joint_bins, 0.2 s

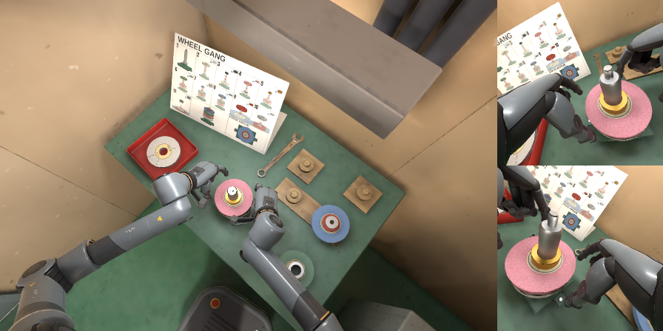R joints 44 17 -74 82 17 -52 74, 544 133 92, -8 21 -98, 96 28 -2, 53, tips 16 -1 124, 28 93 125, 6 44 74, -13 40 66. L joints -3 45 -22 112 25 -53 45, 523 274 113, 0 -23 -97, -99 -12 2, 54, tips 16 2 124, 28 -94 125, 6 -44 74, -13 -40 65. Torso joints 810. Base. Camera 351 18 1076, 28 20 -94, 53 -85 -2

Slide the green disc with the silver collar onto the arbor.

121 146 129 147 126 127 127 140 128 129 128 128 127 128 128 128 128 128 128 128 130 136 135 150 135 108 135 144 129 127 128 128 129 128 128 128 128 128 128 128 128 128 128 128
